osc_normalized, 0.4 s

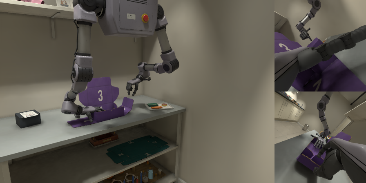R 284 -205 141, -1 30 -95, -5 95 30, 18, tips 15 23 124, 22 69 125, 5 43 74, -11 41 66, -27 38 60. L 267 103 -5, 9 -47 -88, 1 88 -47, 96, tips 122 -1 32, 28 -127 113, 5 -132 118, -18 -127 112, -45 -123 84. Base. Camera -894 579 461, 79 -57 -21, -58 -81 0

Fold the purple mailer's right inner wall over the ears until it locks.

[0.022, -0.260, -0.347, 0.081, 0.014, 0.008, 0.63, 0.000, 0.000, 0.000, 0.000, 0.000, 0.000, 0.000, 0.000, 0.000, 0.000, 0.000, 0.000, 0.000, 0.000, 0.000, 0.000, 0.000, 0.000, 0.000, 0.000, 0.000, -1.00, 0.000, 0.000, 0.000, 0.000, 0.000, 0.000, 0.000, 0.000, 0.000, 0.000, 0.000, 0.000, 0.000, 0.000, 0.000, 0.000, 0.000, 0.000]
